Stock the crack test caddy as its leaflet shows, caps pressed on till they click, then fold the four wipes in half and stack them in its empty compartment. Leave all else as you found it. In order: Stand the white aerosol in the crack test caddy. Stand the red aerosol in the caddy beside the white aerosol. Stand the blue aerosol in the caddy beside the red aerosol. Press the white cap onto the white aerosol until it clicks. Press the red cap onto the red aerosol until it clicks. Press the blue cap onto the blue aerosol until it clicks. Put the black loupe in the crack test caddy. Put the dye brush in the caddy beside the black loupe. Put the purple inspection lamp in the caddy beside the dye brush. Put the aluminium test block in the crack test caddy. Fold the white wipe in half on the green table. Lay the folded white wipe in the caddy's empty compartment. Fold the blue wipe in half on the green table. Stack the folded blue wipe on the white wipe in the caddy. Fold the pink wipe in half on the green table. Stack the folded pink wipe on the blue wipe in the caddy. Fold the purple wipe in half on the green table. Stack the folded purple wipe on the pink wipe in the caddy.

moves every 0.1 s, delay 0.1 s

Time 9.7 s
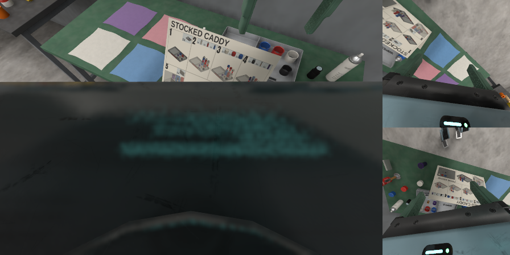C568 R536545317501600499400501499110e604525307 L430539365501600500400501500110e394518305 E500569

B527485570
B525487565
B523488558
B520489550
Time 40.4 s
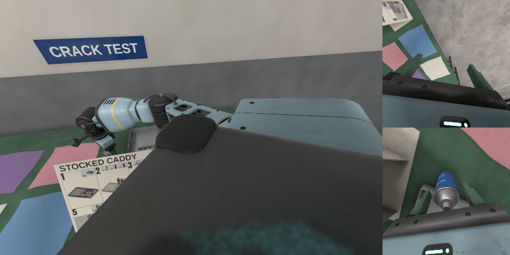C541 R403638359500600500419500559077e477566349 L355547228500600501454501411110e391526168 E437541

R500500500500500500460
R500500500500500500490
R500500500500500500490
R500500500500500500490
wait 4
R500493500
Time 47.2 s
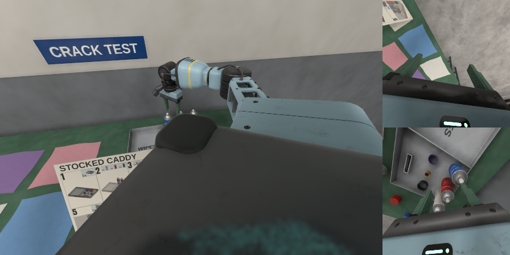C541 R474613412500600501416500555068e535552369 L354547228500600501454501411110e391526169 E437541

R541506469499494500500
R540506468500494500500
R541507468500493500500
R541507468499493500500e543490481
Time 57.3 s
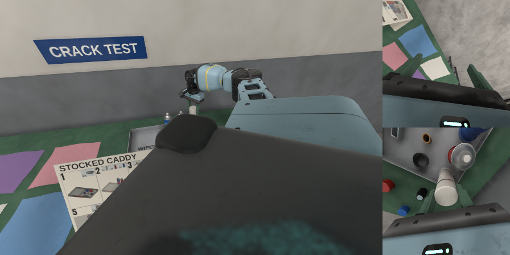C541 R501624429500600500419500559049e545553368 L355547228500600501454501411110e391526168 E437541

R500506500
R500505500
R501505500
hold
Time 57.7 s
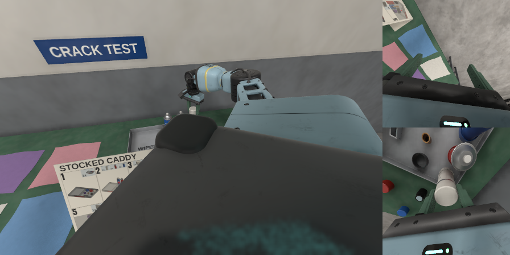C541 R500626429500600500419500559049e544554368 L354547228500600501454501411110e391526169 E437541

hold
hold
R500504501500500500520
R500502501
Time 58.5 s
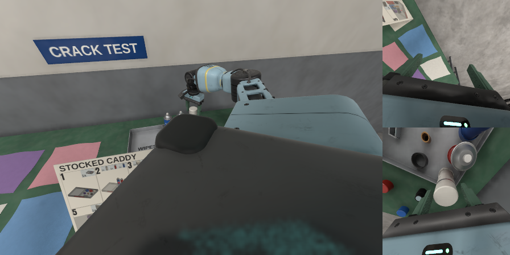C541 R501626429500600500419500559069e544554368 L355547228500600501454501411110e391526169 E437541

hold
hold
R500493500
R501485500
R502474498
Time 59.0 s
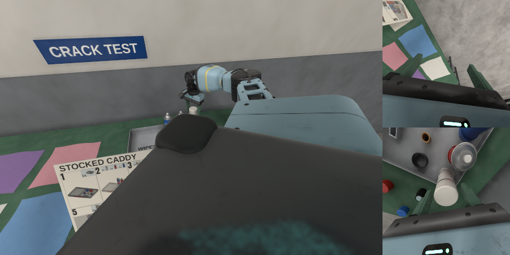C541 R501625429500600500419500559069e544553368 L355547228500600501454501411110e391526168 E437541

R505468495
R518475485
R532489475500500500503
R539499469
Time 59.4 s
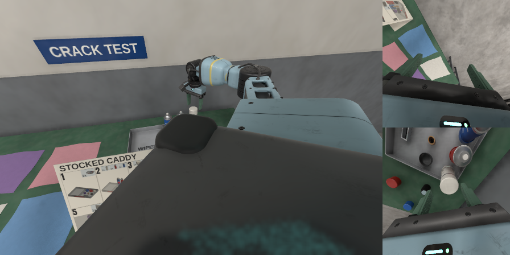C541 R504614426500600501419500559069e552550366 L355547228500600501454501411110e391526168 E437541

R540503467499500500503e548490478
R540506466
R539506467
R540506467
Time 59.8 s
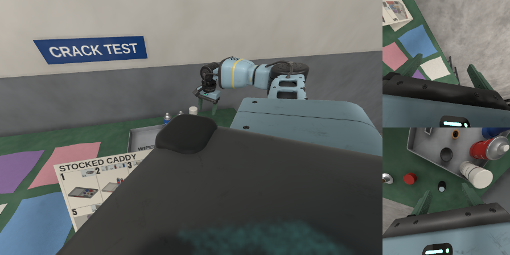C541 R521614412500600501419500559073e573545357 L355547228500600501454501411110e391526168 E437541

R540506467500500500504e536490469
R539507468e533491468
R537509470e528493470
R531514474e521495475
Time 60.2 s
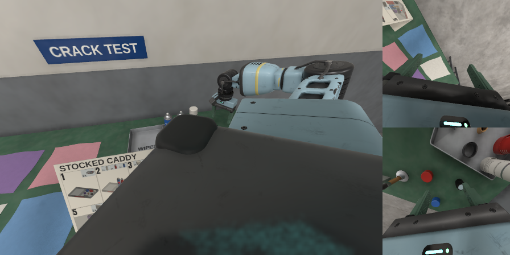C541 R539617398500600501419499559077e589540344 L355547228500600501454501411110e391526168 E437541

R524519480
R517524487
R511528491
R507530494
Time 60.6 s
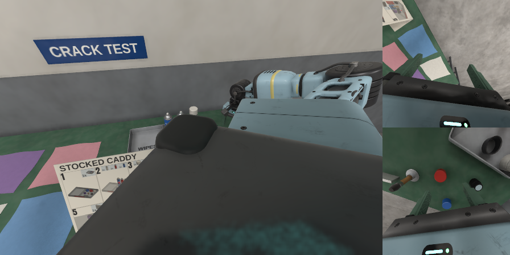C541 R550624389500600501419500559077e596538335 L355547228500600501454501411110e391526168 E437541

R505530497e496508506
R503524498
R502517499
R501509499
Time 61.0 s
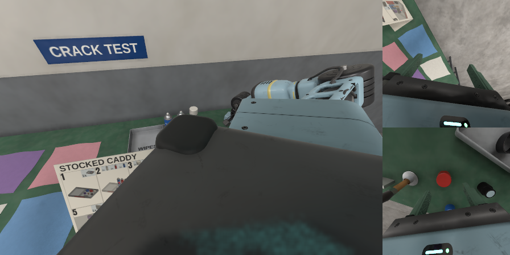C541 R552636387500600500419500559077e595540337 L355547228500600501454501411110e391526168 E437541

hold
hold
hold
R501507499
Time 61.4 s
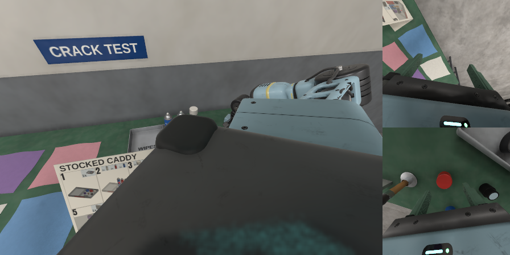C541 R553639387500600500419500559077e594541338 L355547228500600501454501411110e391526168 E437541

R502515498500500500497
R502523498
R502527498
R501528498e491510511
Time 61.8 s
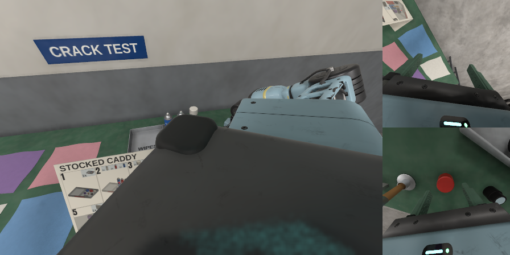C541 R553646386500600500419500559074e592542340 L355547228500600501454501411110e391526168 E437541

R500526499e491510511
R500522500500500500500e491508510
R501517500500500500497
R500509500
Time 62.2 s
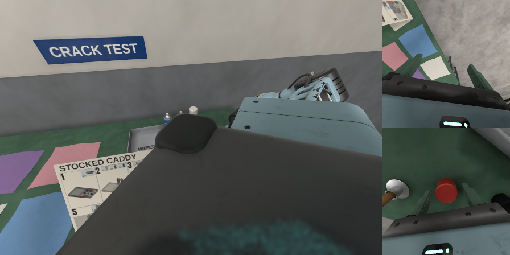C541 R553657386500600500419500559074e588546345 L354547228500600501454501411110e391525168 E437541

hold
hold
hold
hold
hold
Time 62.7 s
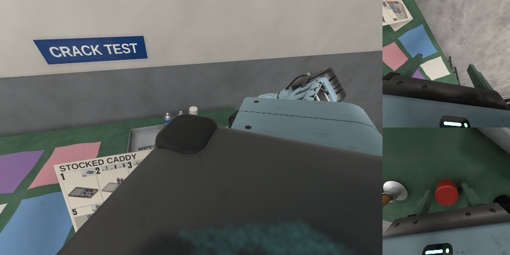C541 R553658386500600500419500559071e587546346 L355547228500600501454501411110e391526168 E437541

R500500500500500500460
R500500500500500500460
R500500500500500500460
R500500500500500500460
R500500500500500500490
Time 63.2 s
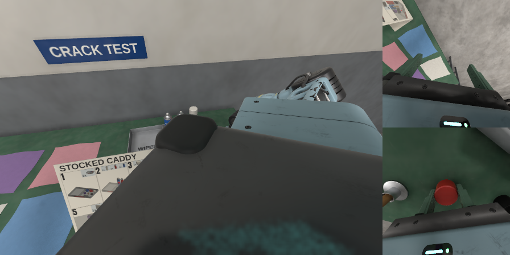C541 R553658386500600500419500559049e587546346 L355547228500600501454501411110e391526168 E437541

R500500500500500500490
R500500500500500500490
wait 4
R500493500
R500485500
R500474500
R498464501
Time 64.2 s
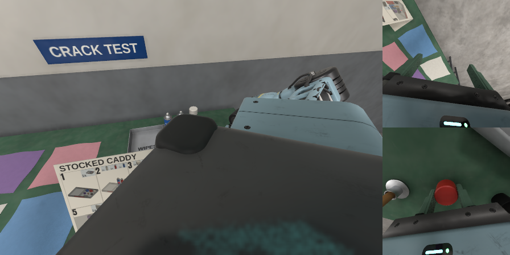C541 R553656386500600500419500559049e588545344 L355547228500600501454501411110e391526168 E437541

R493457503e513491485
R485455506e508494490
R474460510e498497502
R464468513e489501513
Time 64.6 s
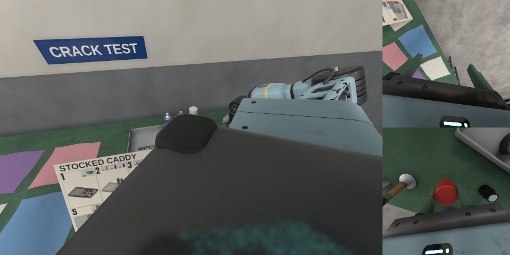C541 R550638388500600501419499559049e593541339 L354547228500600501454501411110e391526169 E437541

R457475516e482504520
R456478517e478506523
R456479517e475507524
R456478517e473507524
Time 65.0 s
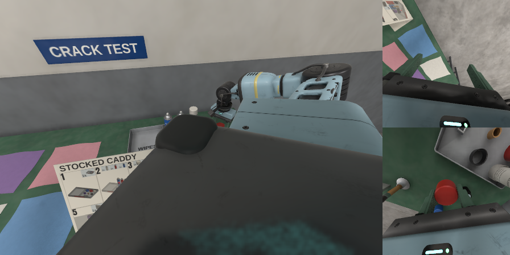C541 R533626394500600500419500559049e587542346 L355547228500600500454501411110e391526168 E437541

R456480516
R455480517
R456483520
R457486524
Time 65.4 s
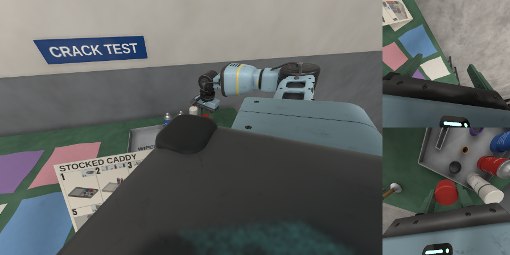C541 R514616401500600500419500559049e574545356 L355547228500600501454501411110e391526168 E437541

R458490527
R460494530500500500500
R463498532
R466501532
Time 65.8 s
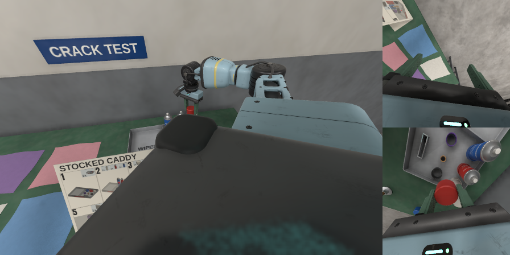C541 R496612412500600499419501559049e555548365 L355547228500600501454501411110e391526168 E437541

R473505527e457503508
R480508519
R490510511
R498513504
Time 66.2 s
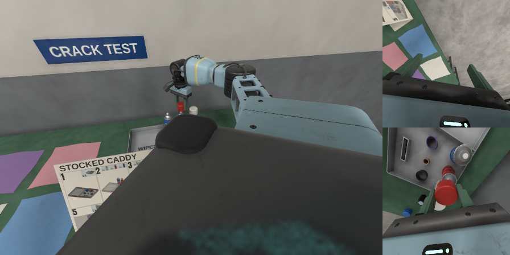C541 R483613424500600499419500559049e537550369 L355547228500600501454501411110e391526168 E437541

R501509501
R500503500
hold
hold
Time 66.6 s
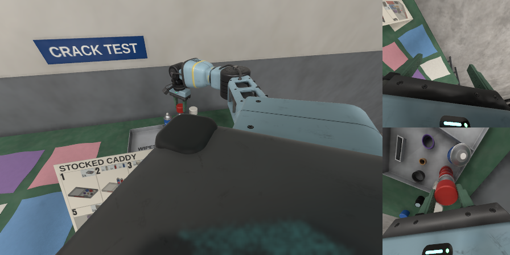C541 R482617425500600500419500559049e535551369 L355547228500600501454501411110e391526168 E437541

R500506500
R500511499
R500512499
R500510499
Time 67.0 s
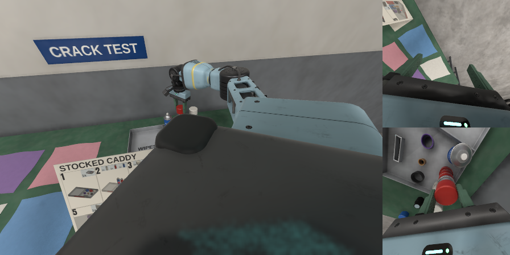C541 R482620425500600500419500559049e534552369 L355547228500600501454501411110e391526168 E437541

R500509500
R500507500
R500506500
R500506500
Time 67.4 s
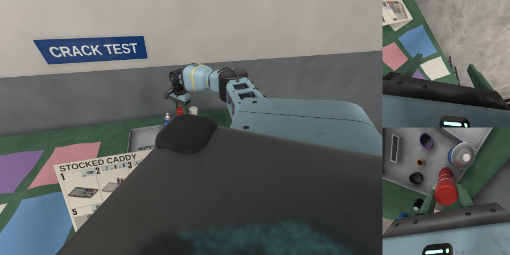C541 R482624425500600500419500559049e534553369 L355547228500600501454501411110e391526168 E437541

R500507500
R500506500
R500509500
R500511500
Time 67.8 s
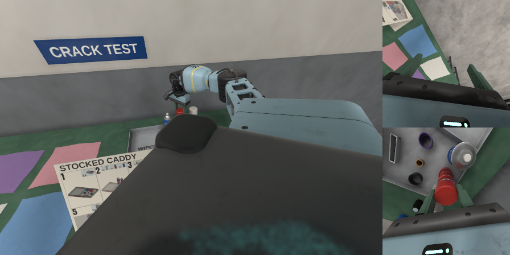C541 R482625425500600500419500559049e533554370 L354547228500600501454501411110e391526169 E437541

R500513500
R500515500
R501516500
hold
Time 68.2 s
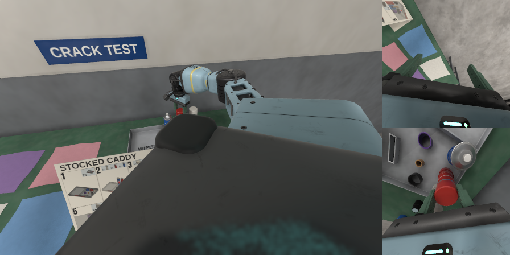C541 R482626426500600501420499560050e532555370 L354548228500600501454501411110e391526169 E437541

hold
hold
R500508500
R500504500
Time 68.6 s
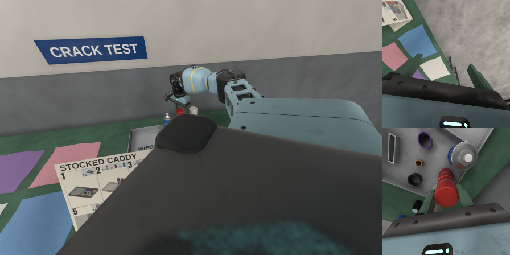C541 R482626425500600500420500559049e532555370 L354547228500600501454501411110e391526169 E437541

R500501501
R500497500
R500494500
R500492500
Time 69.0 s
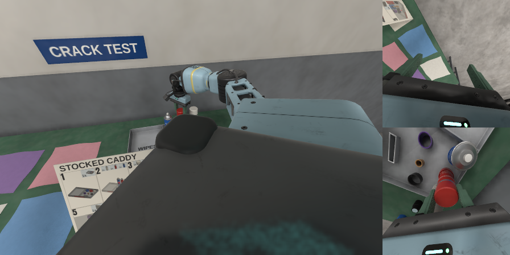C541 R482626424500600500419500559049e533555369 L355547228500600501454501411110e391526168 E437541

hold
R500498500
hold
hold
R500503500
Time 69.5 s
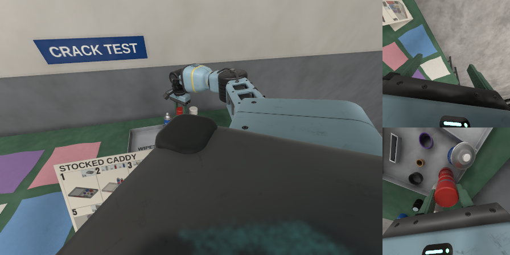C541 R482624425500600500419500559049e533554369 L355547228500600501454501411110e391526168 E437541

R500506500
R501508500
R501508500
hold
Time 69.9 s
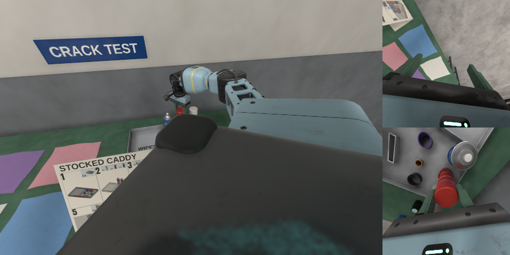C541 R482626425500600500419500559049e533555369 L355547228500600501454501411110e391526168 E437541

hold
hold
hold
R501503500500500500519
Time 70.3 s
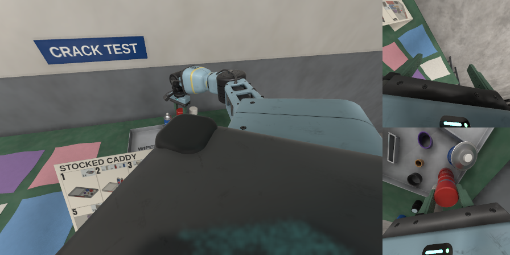C541 R482626425500600500419500559049e533555369 L354547228500600501454501411110e391526169 E437541

R501501500
hold
hold
hold
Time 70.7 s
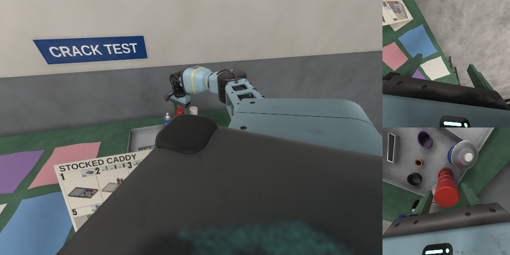C541 R482627425500600500419500559068e533555369 L355547228500600501454501411110e391526168 E437541

hold
hold
hold
R500493500
R500484499
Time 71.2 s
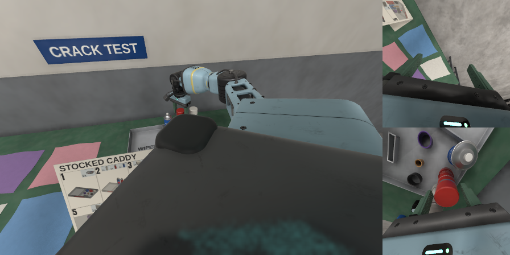C541 R482627425500600500419500559068e533555369 L355547228500600501454501411110e391526168 E437541

R501471499
R505464499
R521469497
R539481495
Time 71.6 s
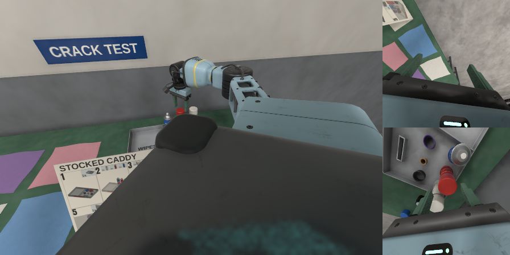C541 R484614424500600500419500559068e536551369 L355547228500600501454501411110e391526168 E437541

R550492494
R553498493
R553500493
R553500493
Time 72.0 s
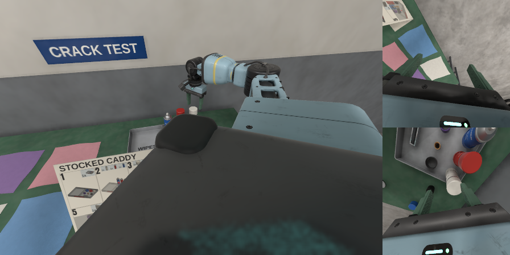C541 R505610422500600500419500559068e555548365 L355547228500600501454501411110e391526168 E437541

R553502494
R553504495500500500503e534497482
R553507496
R552510496500500500504
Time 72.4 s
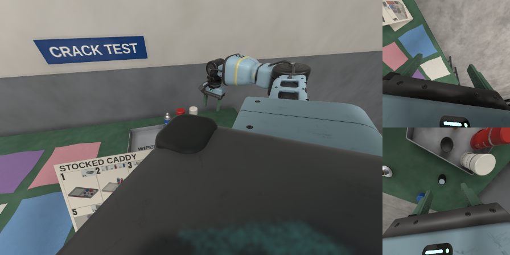C541 R528611419500600500419499559071e571545358 L355547228500600501454501411110e391526168 E437541

R553512497
R552512498
R552513498e517501487
R551514498500500499504e515502487
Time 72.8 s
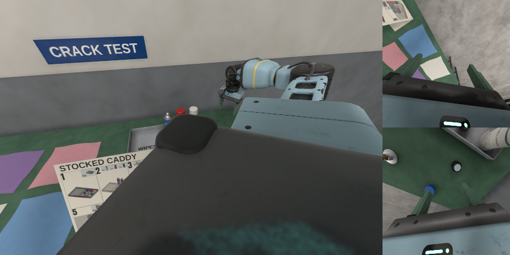C541 R551616418500600500419500559074e582543350 L355547228500600501454501411110e391526168 E437541

R549515498e512502489
R546517498e509504492
R536520498e505505496
R526524499
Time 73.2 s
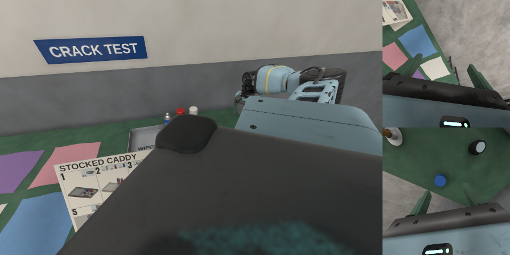C541 R570622417500600500419500559078e587545346 L355547228500600501454501411110e391526168 E437541

R516528500
R508530500
R504525500
R503518500
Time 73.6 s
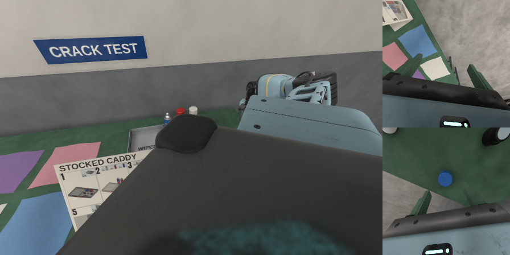C541 R578636417500600500419500559078e586548347 L354547228500600501454501411110e391526168 E437541

R502509499
hold
hold
hold
R499507500
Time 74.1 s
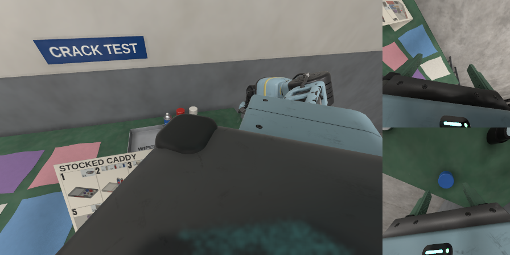C541 R578639417500600500419500559078e585549348 L355547228500600501454501411110e391526168 E437541

R499515500499500500496
R499523500
R499528499500500500497e489512509
R499529499e487510509
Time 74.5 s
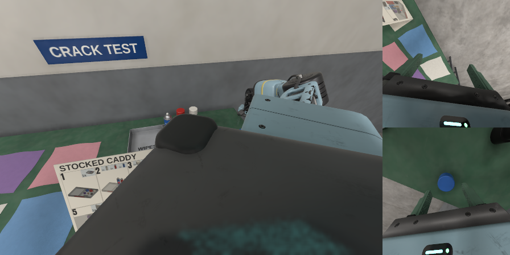C541 R578643417500600500419500559074e582551351 L354547228500600501454501411110e391526168 E437541

R499525500e481504514
R500517501e476496517
R501513501e476495516
R500511500e480499512
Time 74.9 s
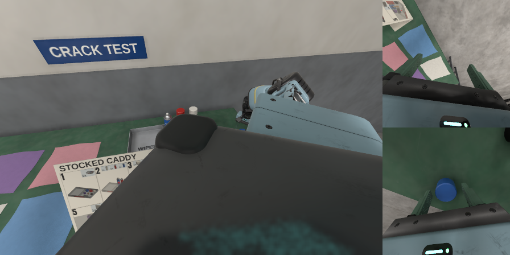C541 R578655417500600500419500559073e574553356 L355547228500600501454501411110e391526168 E437541

Re489501506
R500502500
R500500500
hold
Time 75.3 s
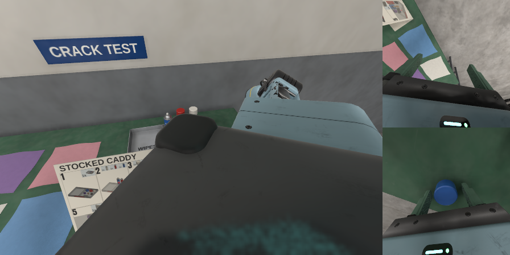C541 R578658417500600500419500559073e568553360 L354547228500600501454501411110e391526168 E437541

R499500500500500500460
R500500500500500500460
R500500500500500500460
R500500500500500500460
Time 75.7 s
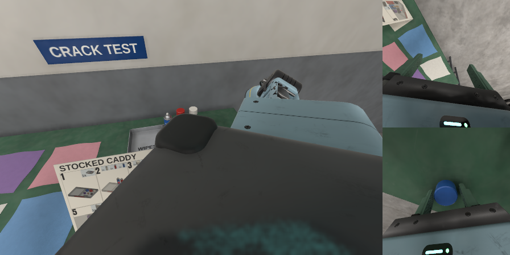C541 R578659417500600500419500559060e568553360 L354547228500600501454501411110e391526169 E437541

R500500500500500500490
R500500500500500500490
R500500500500500500490
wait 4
R500493500
R499485499
R499473499e522485487
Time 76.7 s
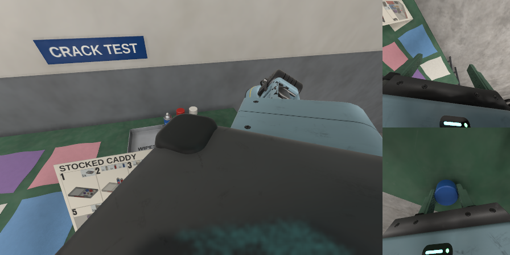C541 R578658417500600500419500559049e569552359 L354547228500600501454501411110e391526168 E437541

R498464499e523482486
R491457499
R481455500
R470460500
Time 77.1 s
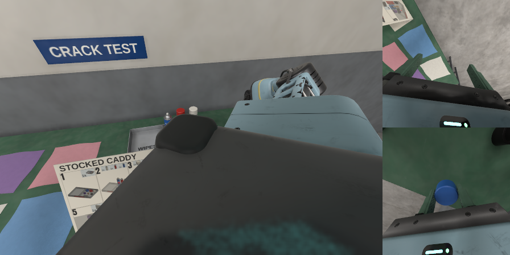C541 R576643416501600500419500559049e580544352 L355547228500600501454501411110e391526168 E437541

R461469498
R454476497
R452479497
R451481497e495502504
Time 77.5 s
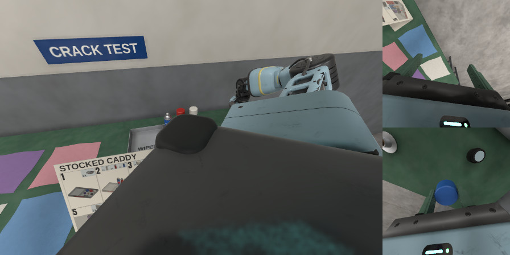C541 R561628415501600500419500559049e582538350 L355547228500600501454501411110e391526168 E437541

R451481497
R451481498500500501500
R452482498
R451483498
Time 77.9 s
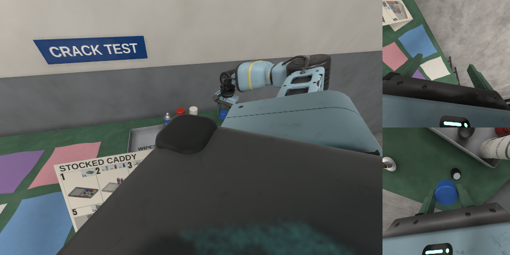C541 R540620414500600500419500559049e579539353 L355547228500600501454501411110e391526168 E437541

R451485499
R450488501
R449490502
R449493503
